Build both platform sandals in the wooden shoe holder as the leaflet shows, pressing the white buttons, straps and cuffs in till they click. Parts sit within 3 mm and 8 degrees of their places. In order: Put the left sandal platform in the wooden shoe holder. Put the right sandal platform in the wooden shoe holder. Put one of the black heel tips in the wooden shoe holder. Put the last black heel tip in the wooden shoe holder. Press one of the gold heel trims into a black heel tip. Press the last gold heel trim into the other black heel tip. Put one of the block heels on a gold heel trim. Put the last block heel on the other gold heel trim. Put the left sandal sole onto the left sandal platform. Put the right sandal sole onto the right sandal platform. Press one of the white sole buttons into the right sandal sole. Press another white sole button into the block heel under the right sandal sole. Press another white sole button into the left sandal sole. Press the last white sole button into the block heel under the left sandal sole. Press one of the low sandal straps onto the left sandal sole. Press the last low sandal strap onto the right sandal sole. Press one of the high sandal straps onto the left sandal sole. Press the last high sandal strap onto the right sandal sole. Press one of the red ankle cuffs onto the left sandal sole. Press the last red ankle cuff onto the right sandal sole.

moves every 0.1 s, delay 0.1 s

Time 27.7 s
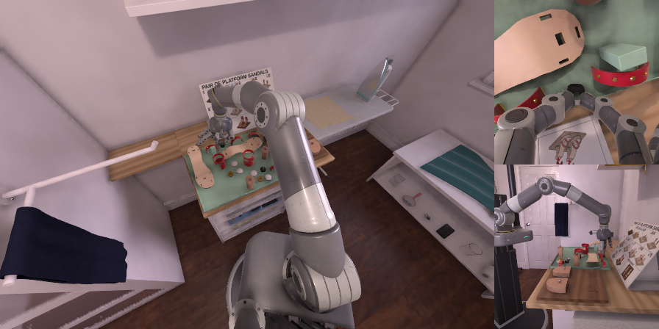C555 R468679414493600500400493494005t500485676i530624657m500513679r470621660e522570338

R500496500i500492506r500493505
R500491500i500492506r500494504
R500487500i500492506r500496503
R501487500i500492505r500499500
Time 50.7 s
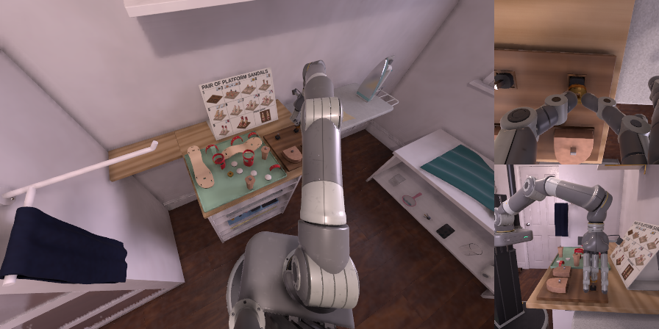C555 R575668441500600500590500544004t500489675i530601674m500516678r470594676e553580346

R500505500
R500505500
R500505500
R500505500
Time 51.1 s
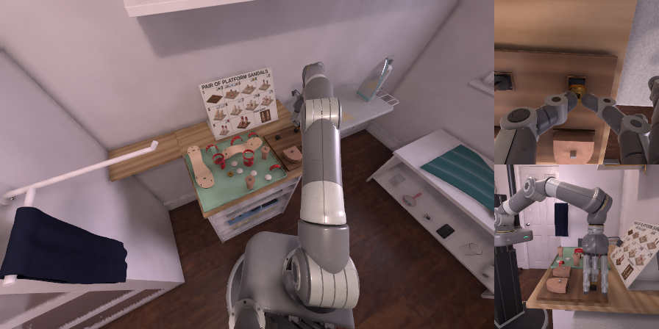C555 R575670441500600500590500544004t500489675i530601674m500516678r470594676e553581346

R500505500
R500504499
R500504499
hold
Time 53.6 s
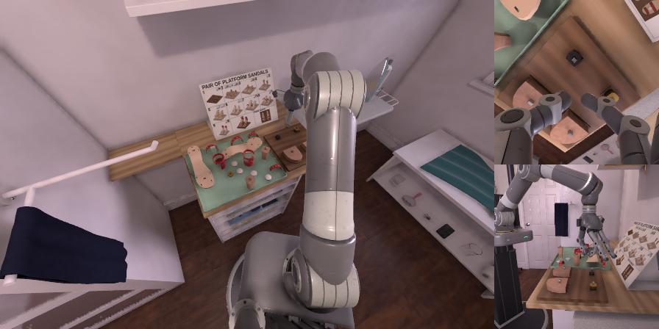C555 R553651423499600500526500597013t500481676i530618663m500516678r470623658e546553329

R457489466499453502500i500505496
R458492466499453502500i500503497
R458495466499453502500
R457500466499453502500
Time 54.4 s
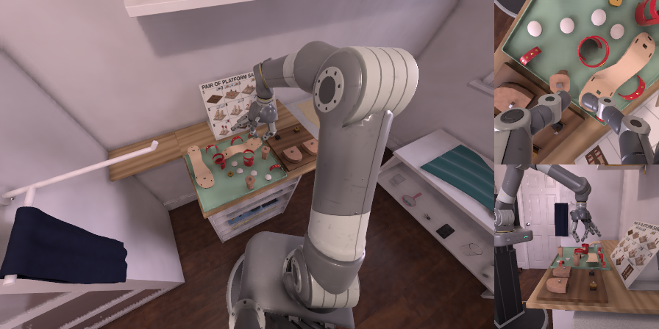C555 R515647392497600497406499535014t500480676i530625657m500517678r470625657e543536309

R457521467500454503500
R458527467500454503500
R460532468501455503500
R464534471501461503500
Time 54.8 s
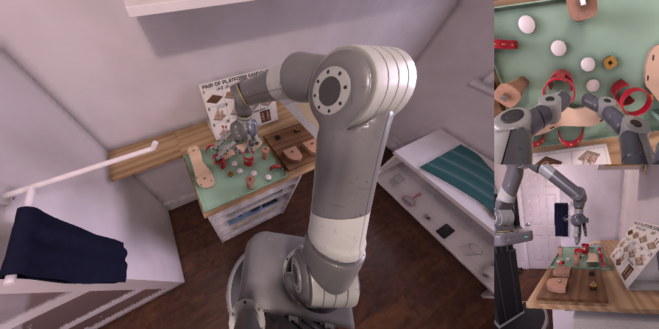C555 R496657377497600495407496464014t500480676i530625657m500517678r470625657e541536308

R471534476500468503500
R480528484500478502500
R489519492501488501500
R495510496501495501500
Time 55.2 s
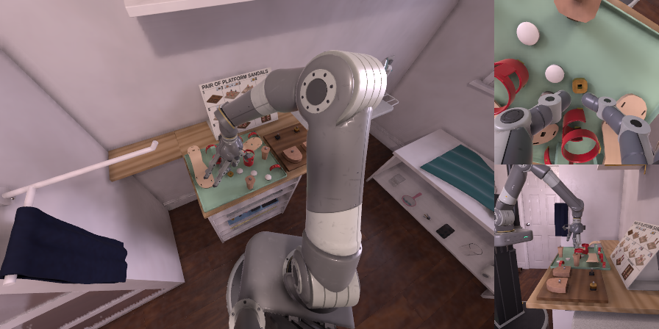C555 R483671367497600494436493423014t500480676i530625657m500517678r470625657e538540314

R499503498500499501500
hold
hold
R500505500
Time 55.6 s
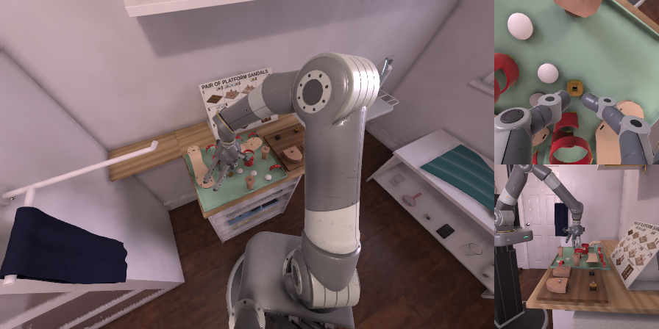C555 R482674365496600494440493421014t500480676i530625657m500517678r470624657e538541316

R500511500
R500513500
R500512500
R501509500
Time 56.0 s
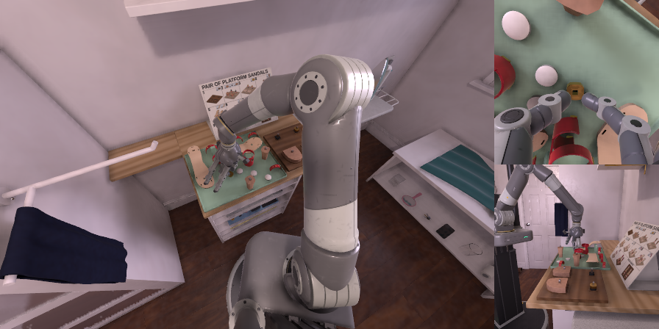C555 R482678365496600494439493421014t500480676i530625657m500517678r470624657e537543318

R501506499
R500503500
hold
hold
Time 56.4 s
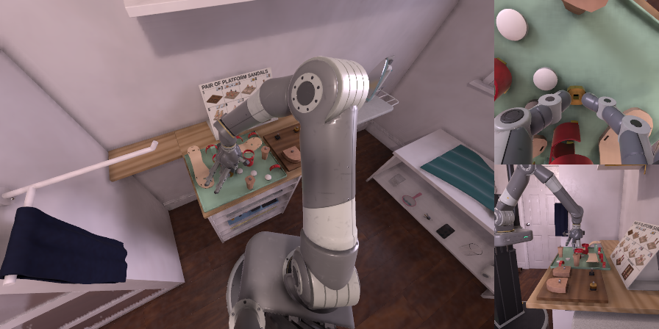C555 R482680366496600495439493421014t500480676i530625657m500517678r470624657e537544319

Rt500501500m500495500
hold
R500501499m500494500
Rm500493499
Rm500493499
Rm500492499
Rm500492499
Rt500506498i500498501m500493497r500499501
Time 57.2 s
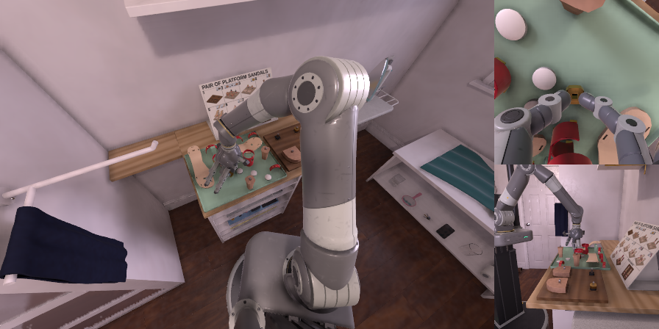C555 R482680365496600495439493421009t500480676i530625657m500512679r470624657e537544319

Rt500509497i500493506m500489495r500494505
Rt500511496i500493506m500485492r500493506
Ri500492506r500492506
Ri500492506r500492506
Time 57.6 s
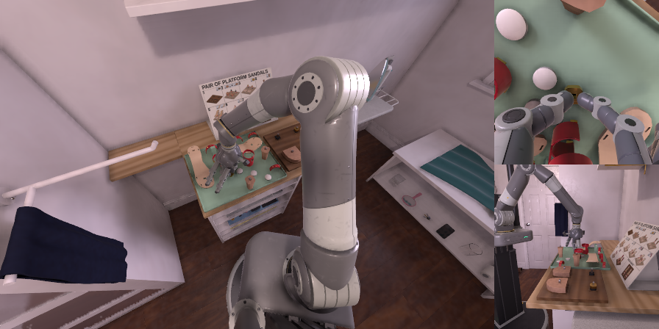C555 R482680366496600495439493421004t500484675i530619662m500511678r470619661e537544319

Ri500492506r500492506
R500502500i500492505r500492505
R501501500i500492505r500492505
Ri500492505r500492505
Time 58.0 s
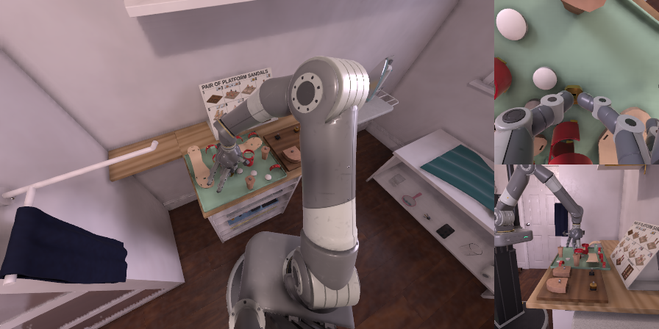C555 R482680366496600495439493421004t500484675i530608669m500511678r470609668e537544319

Ri500492505r500492505
R500499500i500492504r500492504
R500495500i500494503r500492504
R500490500
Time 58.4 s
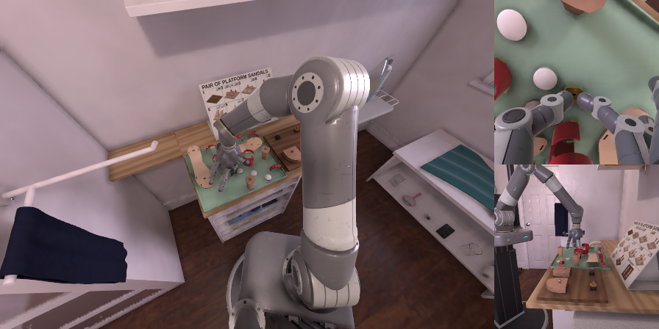C555 R482680365496600495439493421004t500483675i530599674m500510678r470600674e537543319

R500487500i500496502r500496502
R500487500
R500490500
R500494500
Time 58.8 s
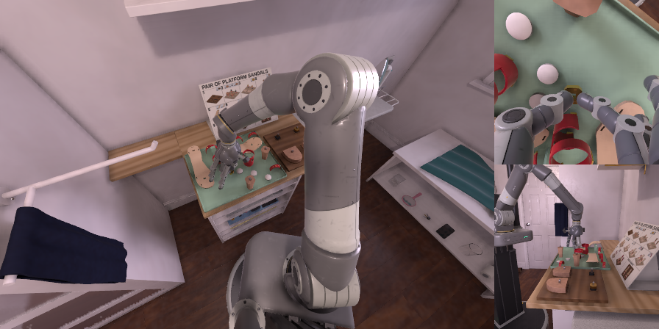C555 R482674366496600495439493421004t500483676i530595676m500510678r470595676e538541316

hold
hold
hold
R506485505500501500500
R514470512500502500500
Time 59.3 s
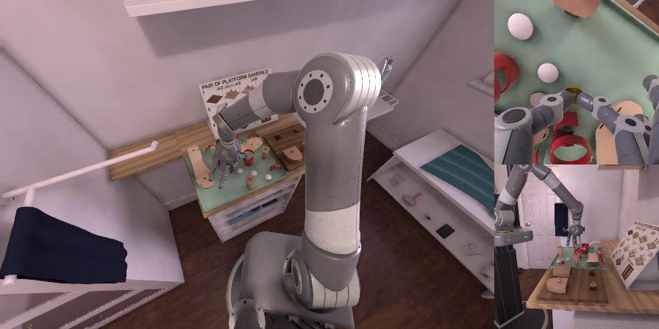C555 R482673365496600494439493421004t500483676i530595677m500510678r470595676e538541315

R525463522500505500500
R534464531500507500500
R541470539500508500500
R546479543499509500500
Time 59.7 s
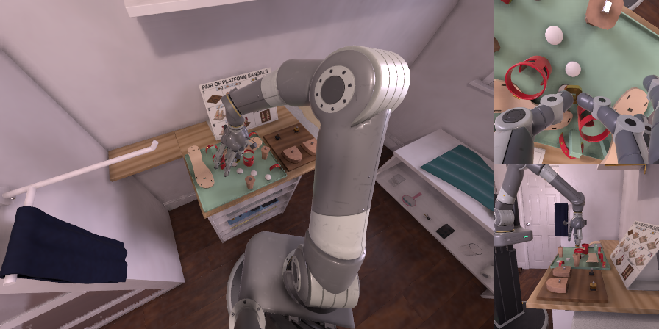C555 R492659375495600495434494425004t500483676i530595677m500510678r470595676e544537310

R548491545499510500500
R548501546500510500500
R548509545500509499500
R548514544500509499500
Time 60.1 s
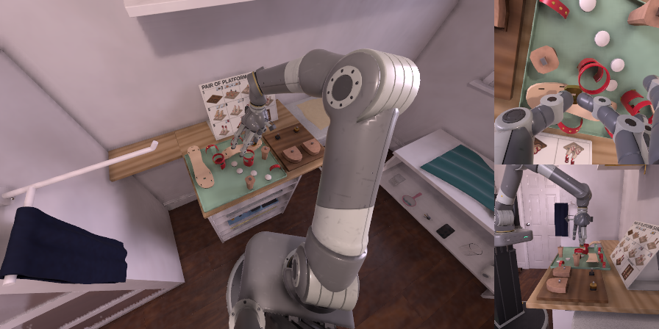C555 R512653395494600495424492435004t500483676i530595677m500510678r470595676e551541316

R547519544501509500500
R547521544501509500500
R543520539501509500500
R536518533501507500500
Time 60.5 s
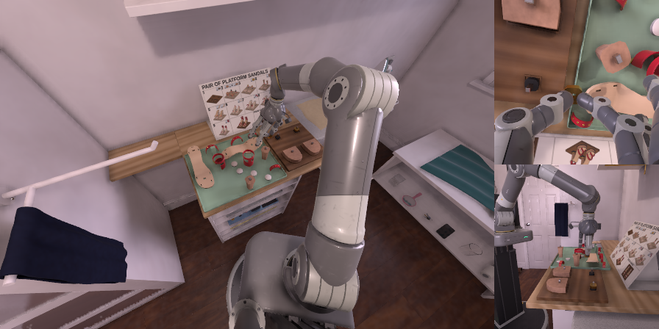C555 R533661415494600495416492447004t500483676i530595677m500510678r470595676e558553329

R524513523501505499500
R514508514
R506504506502501500500
hold
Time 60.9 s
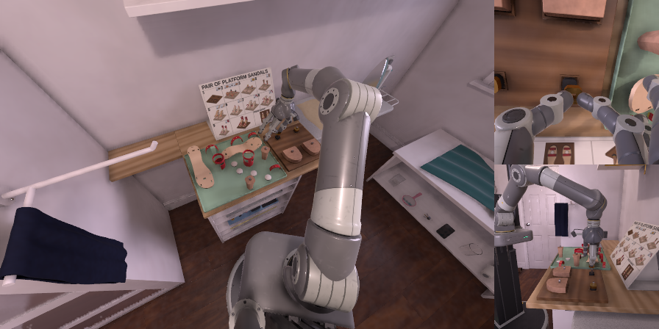C555 R545667425494600496412493453004t500483676i530595677m500510678r470595676e561564336

hold
hold
hold
R500501500
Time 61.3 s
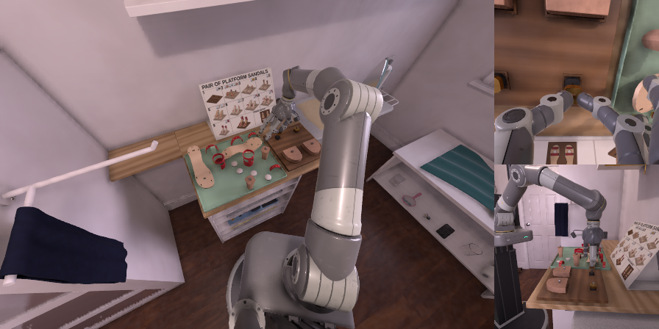C555 R545667426493600497412493454004t500483676i530595677m500510678r470595676e561563336

R500502500
R500503500
R500504500
R500505499
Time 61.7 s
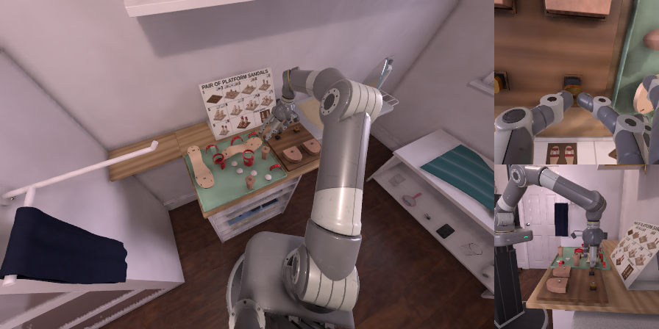C555 R545668426493600497412493454004t500483676i530595677m500510678r470595676e561564336

R500505499
R500505500
R500505500
R500505500
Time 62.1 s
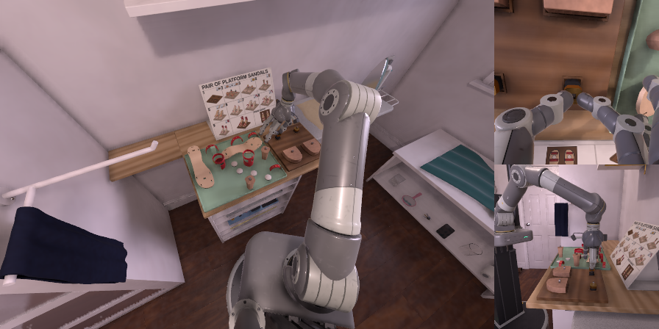C555 R545671426493600497412493454004t500483676i530595677m500510678r470595676e562564337

R500505500
hold
hold
hold
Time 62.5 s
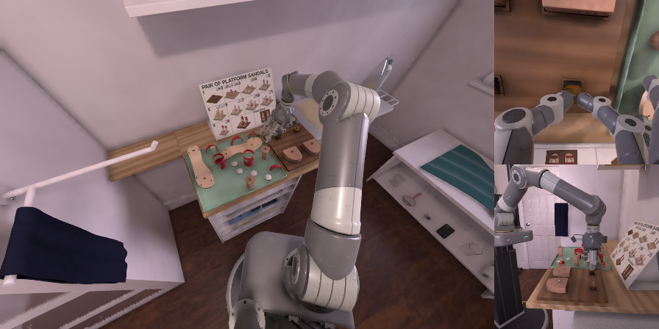C555 R545672426493600497412493454004t500483676i530595677m500510678r470595676e562565337

R500501500
R500503500t500506498i500508496m500491496r500508496
R500504500t500500499i500517491m500501498r500517491
R500503500t500497500i500528482m500507500r500522487
R500503500t500496500m500508500r500519487
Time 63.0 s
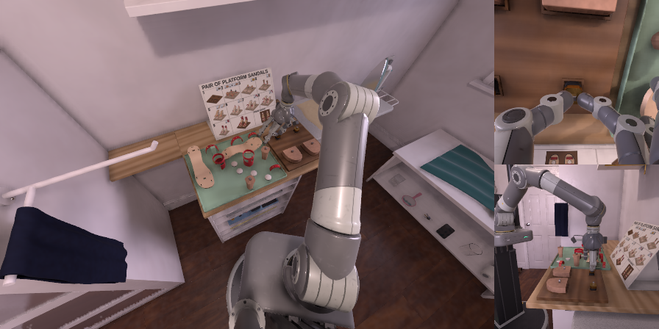C555 R545673426493600497412493454005t500483675i530606671m500511677r470606671e562566338

Rt500495501i500512491m500508501r500514489
Rt500497501i500505495m500503501r500509493
R500499499
R500496499i500502498
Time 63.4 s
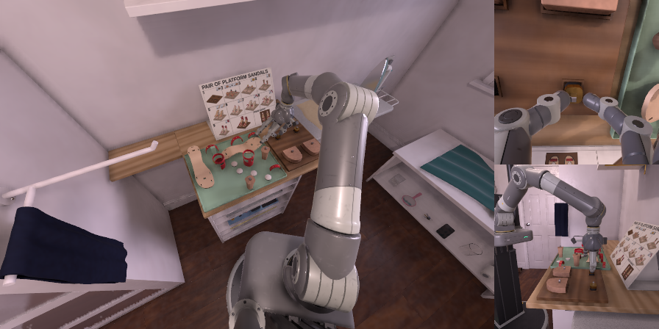C555 R545674426493600497412493454017t500479676i530623658m500519678r470624657e562566338

R500492499t500496500m500504500
R498488496500503499500t500488500m500513500
R495486492500507499500t500484500m500516500r500502498
R490486484499512500500
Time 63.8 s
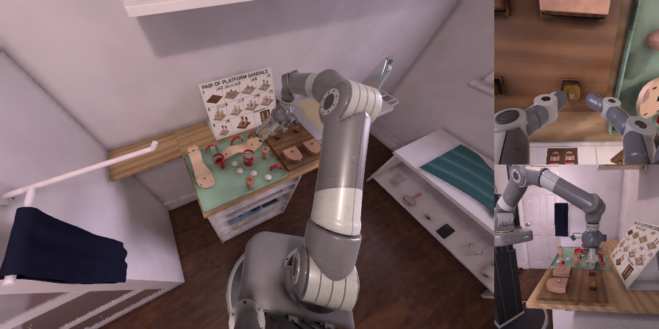C555 R545670425494600498410494457030t500472676i530625657m500526678r470623658e561564336

R486486476499518500500
R481487468500525499500
R477487461500530498500
R476488458499532499500
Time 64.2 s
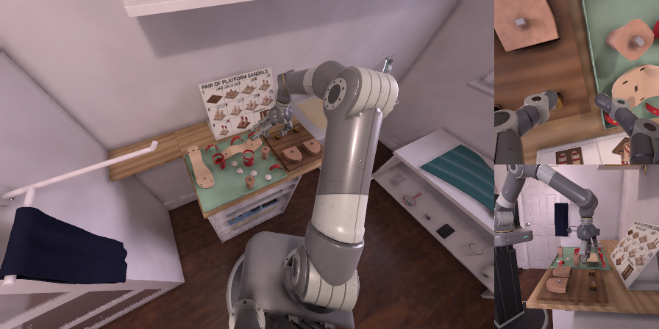C555 R538664413494600500401494488049t500462676i530625657m500535678r470623659e558552328

R476490459499531500500
R481492466499526500500
R485493474499520500500
R490495483500514500500
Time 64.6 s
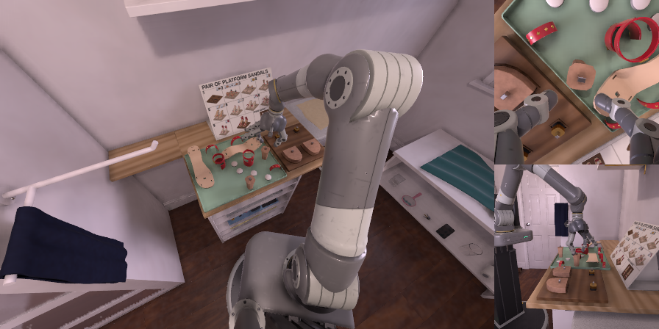C555 R529660397495600502405495531050t500462676i530625657m500535678r470623659e550539315

R494497490500508500500
R498498496499503500500
hold
hold
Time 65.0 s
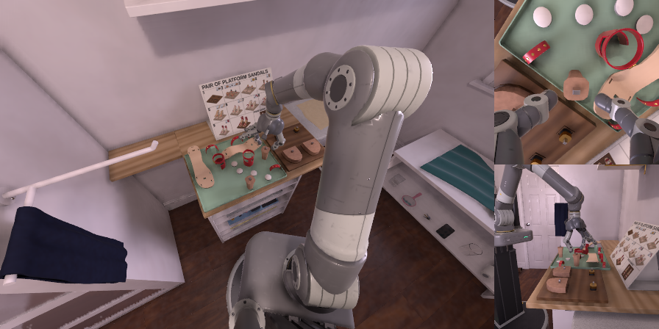C555 R526659392496600502409495541050t500462676i530625657m500535678r470623659e548536310

R500500500
R500502500
R500508500
R499515501
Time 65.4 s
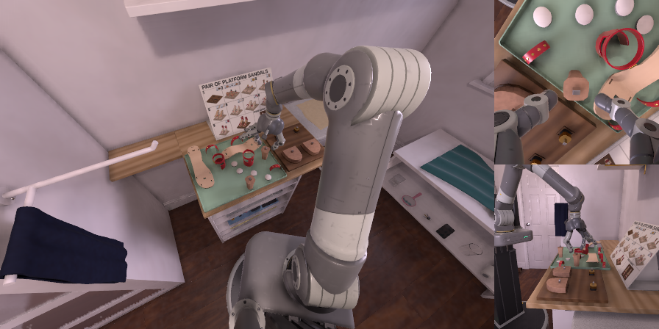C555 R526660393496600502409495541050t500462676i530625657m500535678r470623659e548537310

R499519501
R500518500t500505500m500495500r500502498
R500514500t500506500m500494500
R500508500m500494500
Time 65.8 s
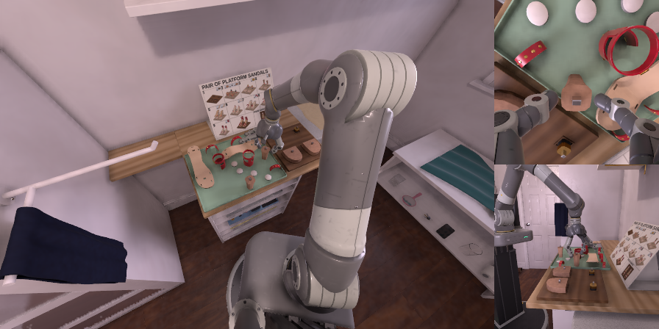C555 R526667393496600502409495541046t500464676i530625657m500533678r470622659e548539314

Rt500506500m500494500
R500501499t500506500m500494500
Rt500503499m500496499
Rt500506498i500495504m500489496r500500499
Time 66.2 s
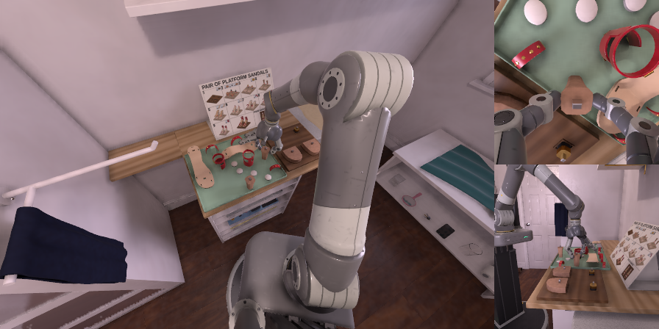C555 R526669393496600502409495541037t500469676i530625657m500529679r470622659e548540315

Rt500510497i500493506m500483494r500496503
Rt500511496i500493506m500482493r500493506
R500497500t500513496i500492506m500482494r500493505
R500494500i500492506r500495503
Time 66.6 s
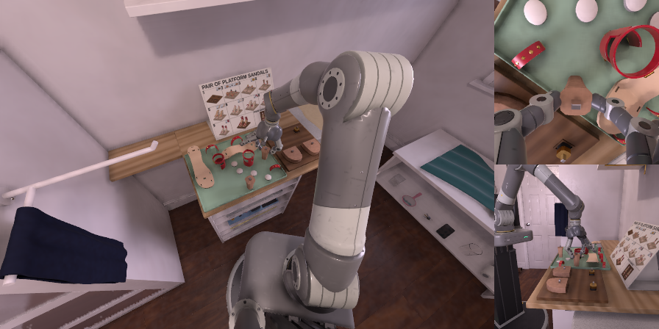C555 R526669393496600502409495541034t500470676i530618662m500527677r470614666e548540315

R500490500i500492506r500496503
R500487500i500492505r500493504
R500487500i500492505r500493504
R501489500i500492505r500496502
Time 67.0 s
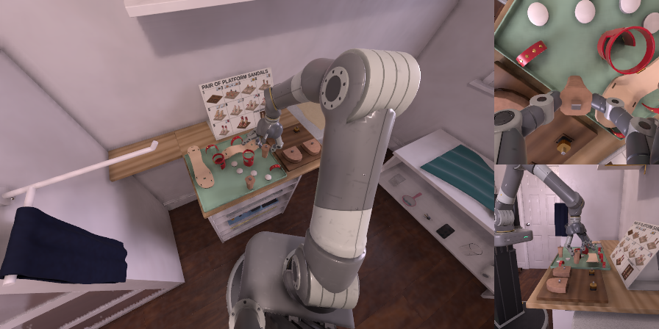C555 R526664393496600502409495541033t500470676i530608669m500527677r470607671e548539313

Ri500492505r500495502
Rt500511497i500493504r500495503
Ri500496502r500494503
Rm500483495r500495502
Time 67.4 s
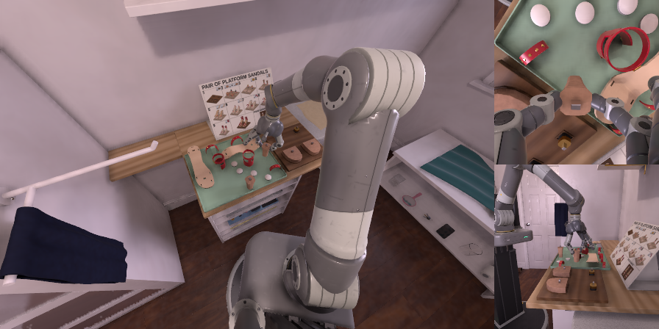C555 R526662393496600502409495541033t500471675i530599675m500526677r470600674e548538312

R501498502500499500500
R506490510500492500500i500498500r500497501
R512482520500485499500e504504506
R520481533500475499500i500497501e511512516
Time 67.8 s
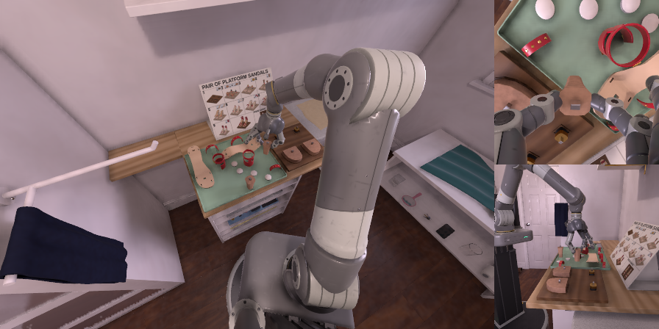C555 R528659396496600502406495533032t500471675i530597675m500526677r470595676e549538312

R526482544500467500500e519522526
R531488550500464500500e521529532
R531495549500463500500
R524504541500469499500
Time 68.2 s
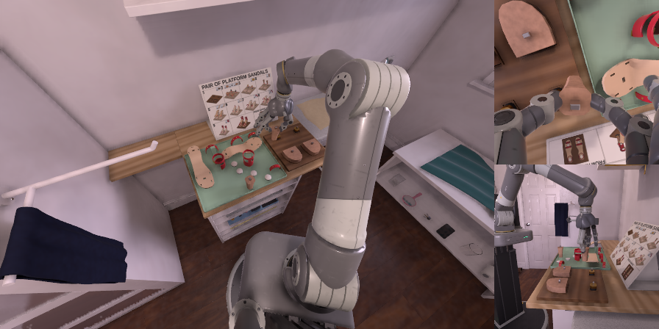C555 R539653415496600499402496483031t500471675i530595676m500525677r470595676e555547322

R517513530500478499500
R510513517501488500500
R504506506501496500500
hold
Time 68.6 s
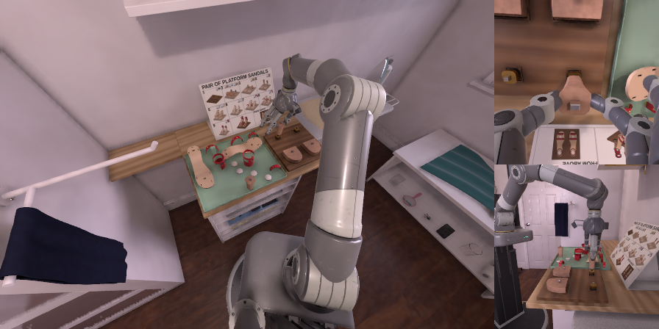C555 R546657426496600498410496456031t500471675i530595676m500525677r470595676e559560333

hold
R499500500
hold
hold
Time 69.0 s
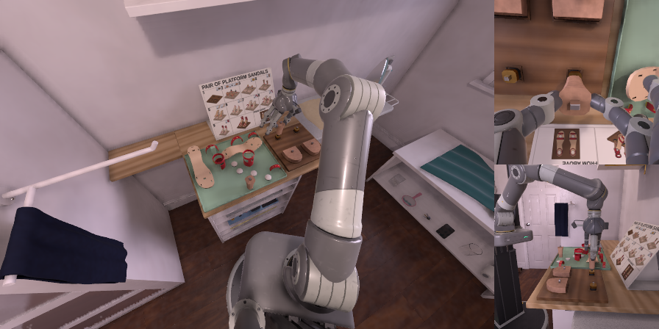C555 R546657427497600498410496456031t500471675i530595676m500525677r470595676e559560334

R499501500
R500502500
R500503500
R500504500
R500505500
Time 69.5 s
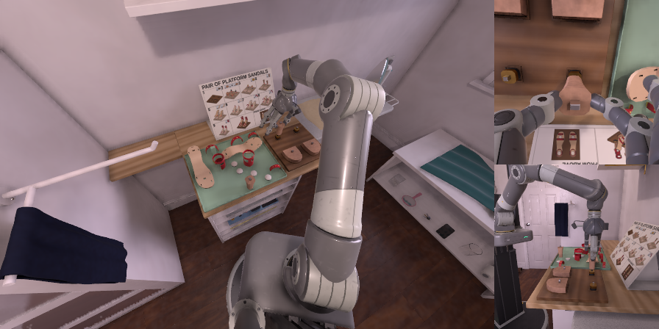C555 R546658427497600498410496456031t500471675i530595676m500525677r470595676e559560334

R500505499
R500506499
R500506500
R500504500
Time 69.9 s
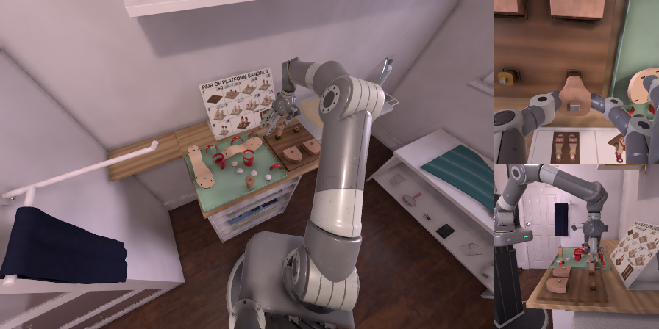C555 R546660426497600498410496456031t500471675i530595676m500525677r470595676e559561334

R500503500
hold
hold
hold
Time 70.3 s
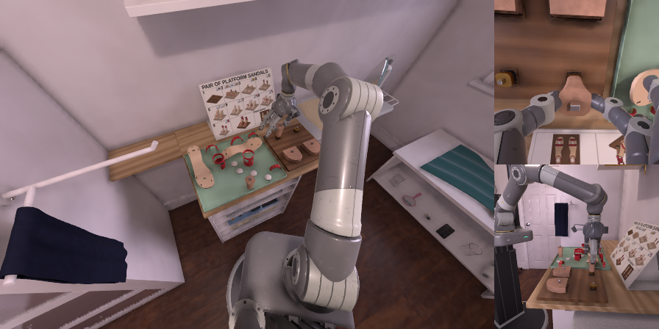C555 R546661426497600498410496456030t500471675i530595676m500525677r470595676e560561335

Rt500508498m500490497
Rt500502499m500497499
Rt500499500m500501500
Rt500497500m500502500
Rt500496500m500503500
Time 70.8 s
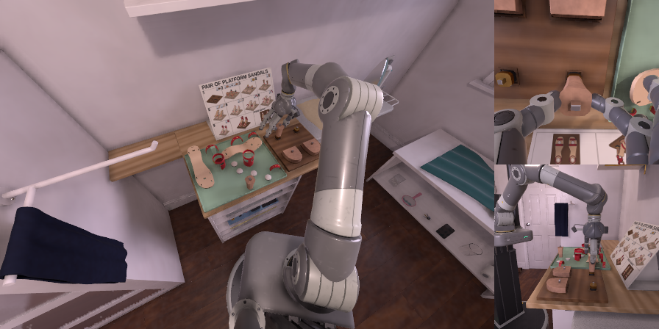C555 R546661427497600498410496456033t500470675i530595676m500526677r470595676e560561335

Rt500495500i500502499m500505500r500502499
Rt500493500i500515492m500508500r500515492
Ri500520489r500520489
Rt500497500i500520488r500520488
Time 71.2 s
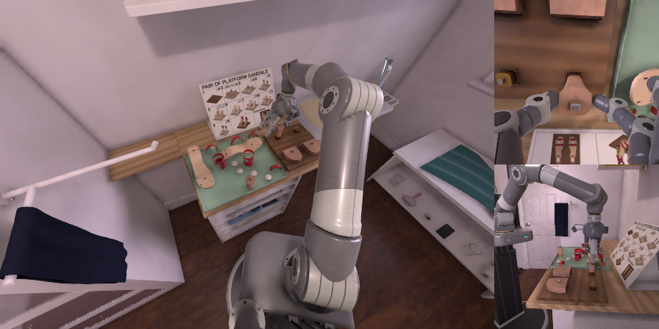C555 R546661427497600498410496456046t500464676i530603672m500533678r470603672e560561335

Ri500515489r500515489
Ri500510492r500510492
Ri500507494
R500498500r500505496
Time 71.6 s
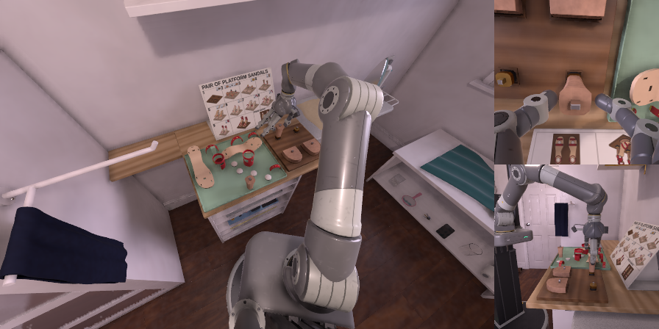C555 R546661427497600498410496456050t500462676i530622660m500535678r470621661e560561335

R500490500
R500482498i500501499
R496477492500499500500r500502498
R492477483
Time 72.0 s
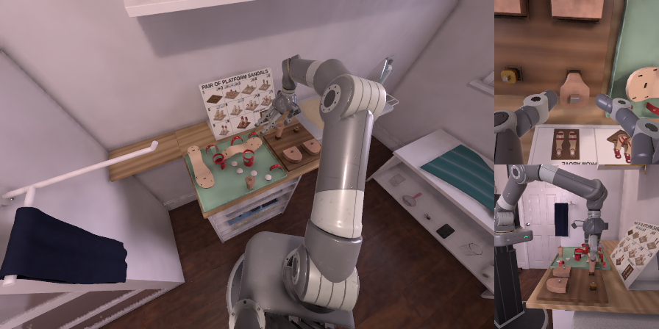C555 R546656426497600498410496456050t500462676i530624657m500535678r470623659e559559333

R485481471500499500500
R478486458500498500500r500503497
R473492448499498500500
R471498444499497500500
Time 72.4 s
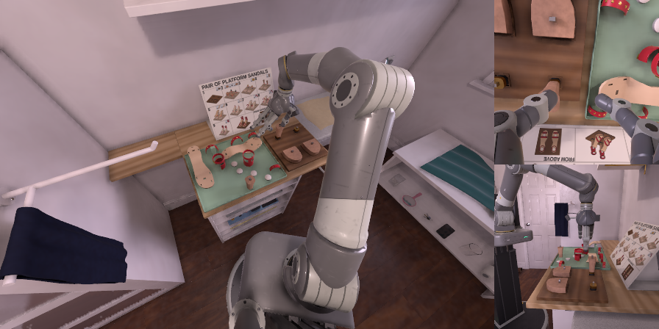C555 R538648411497600499412497453050t500462676i530624657m500535678r470622659e558547323

R471504443
R471507442499498501500
R471509442499497501500
R470511443499497501500
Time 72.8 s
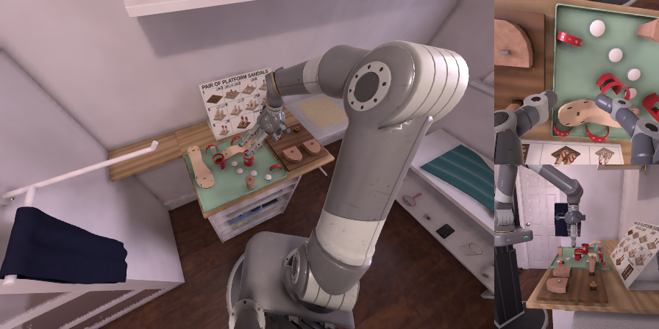C555 R525651385497600499413497450050t500462676i530624657m500535678r470622659e554534306

R470513443499498500500
R471513444499498500500
R474511449499497501500
R479509458
